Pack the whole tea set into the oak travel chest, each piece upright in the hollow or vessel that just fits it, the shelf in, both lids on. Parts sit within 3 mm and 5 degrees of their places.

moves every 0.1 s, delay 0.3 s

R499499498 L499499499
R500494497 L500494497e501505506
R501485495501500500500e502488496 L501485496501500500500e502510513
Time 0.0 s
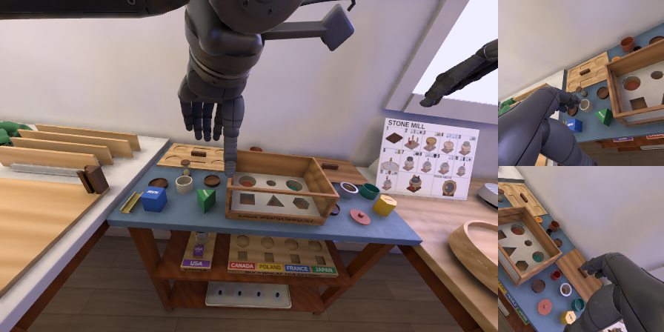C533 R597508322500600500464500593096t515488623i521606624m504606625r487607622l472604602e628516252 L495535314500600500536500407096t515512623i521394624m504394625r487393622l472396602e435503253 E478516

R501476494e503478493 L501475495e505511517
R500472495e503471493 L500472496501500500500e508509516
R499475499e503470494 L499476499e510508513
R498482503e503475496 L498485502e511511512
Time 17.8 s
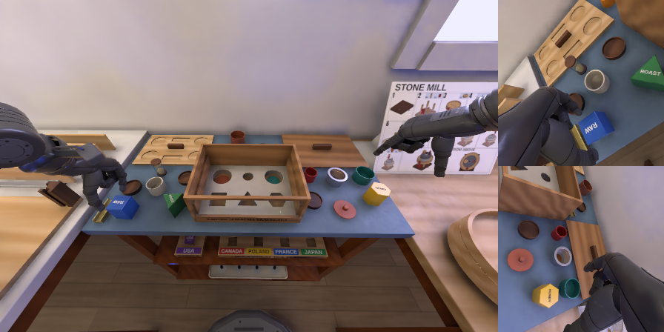C545 R596570321522597502433514573072t515488623i515605624m506544575r490540566l479539559e637549242 L417589311490596473495473404038t515489624i515417625m506456574r490460566l479461559e368551244 E500532

hold
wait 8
L500505501
L500512502
L500517502
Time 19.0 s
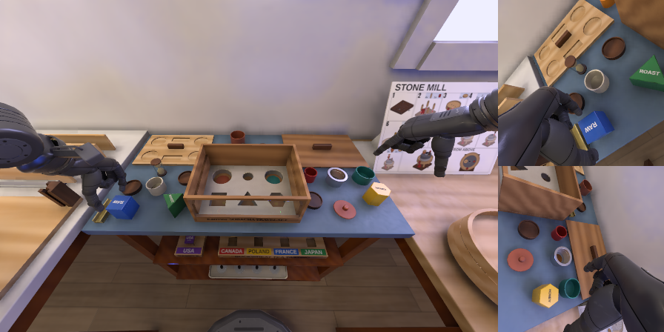C545 R596570321522597502433514573072t515488623i515605624m506544575r490540566l479539559e637549242 L417589311490596473495473404038t515489624i515417625m506456574r490460566l479461559e368551244 E500532

L500517501t500496500i500503500
L500514500t500491500i500508500
L500510499t500488500i500512500
Lt500497500i500503500
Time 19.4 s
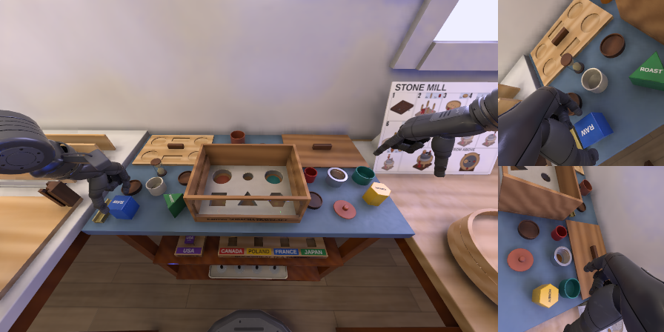C545 R596570321522597502433514573072t515488623i515605624m506544575r490540566l479539559e637549242 L417594312490596473495473404037t515489624i515417625m506456574r490460566l479461559e368552244 E500532

L500501499t500495499i500505499m500500498r500500498l500500499
Lt501490498i501510498m500500497r500500497l500500497
Lt501487498i501512498m500500497r500500497l501500497
Lt501485498i502514498m500500497r500500497
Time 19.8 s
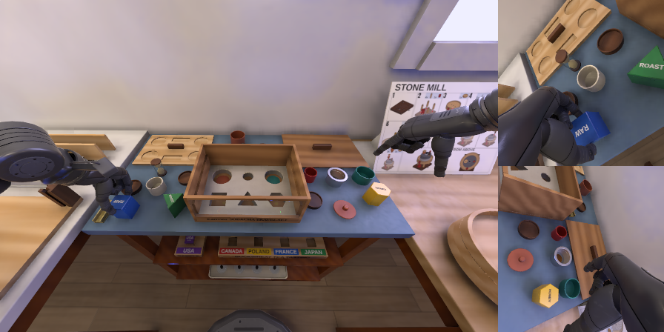C545 R596570321522597502433514573072t515488623i515605624m506544575r490540566l479539559e637549242 L417597312490596474495473404027t515482625i515424625m506456574r490460566l479461559e368553243 E500532

Lm500500497r500500497l501499498
Lm500500497r500500497l500500498
Li501514497m500500497r500500497l500500498
Lt501486497m500500497r500500497l500500498
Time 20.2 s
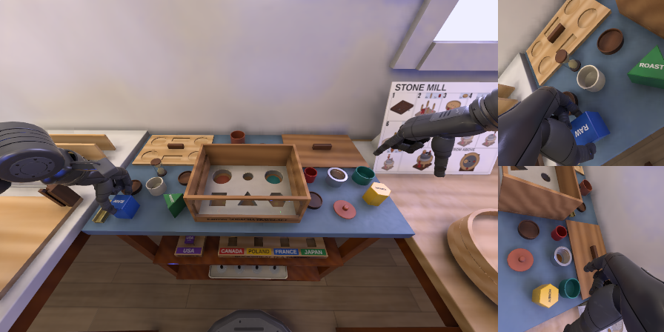C545 R596570321522597502433514573072t515488623i515605624m506544575r490540566l479539559e637549242 L417597312490596474495473404025t515480624i515426625m506456570r490460562l479460556e368553243 E500532

hold
Lm500500497r500499498l500499498
hold
hold
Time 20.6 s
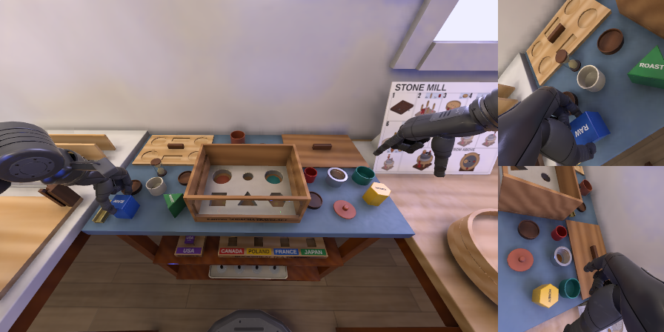C545 R596570321522597502433514573072t515488623i515605624m506544575r490540566l479539559e637549242 L417597312490596474495473404025t515480624i515426625m506456566r490460559l479460553e368553243 E500532

Lm500499498r499499499l500499499
hold
hold
Lr500498499
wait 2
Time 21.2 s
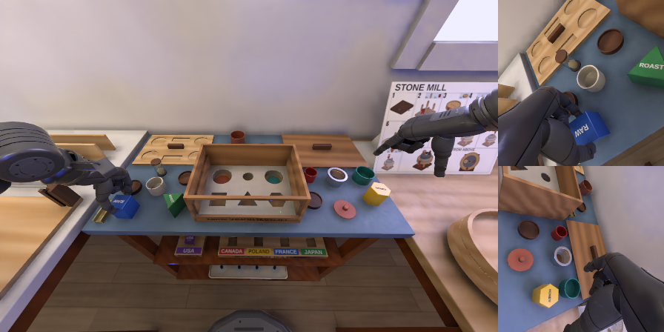C545 R596570321522597502433514573072t515488623i515605624m506544575r490540566l479539559e637549242 L417597312490596474495473404025t515480624i515426625m506455562r490458556l478458551e368553243 E500532

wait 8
L500487499
L501474499
L508458500
L517451501501499500500
L531451502
L543460503501499500500e517481539
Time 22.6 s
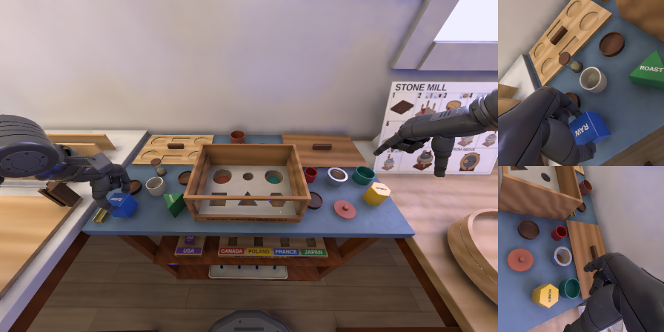C545 R596570321522597502433514573072t515488623i515605624m506544575r490540566l479539559e637549242 L418591312490596474495473404024t515480624i515426625m506455562r490457556l478458551e368551245 E500532

L552470504501499500500e522479543
L556477504501499500500t500486497e529479546
L558481504501499500500e531480544
L558483504502499499500
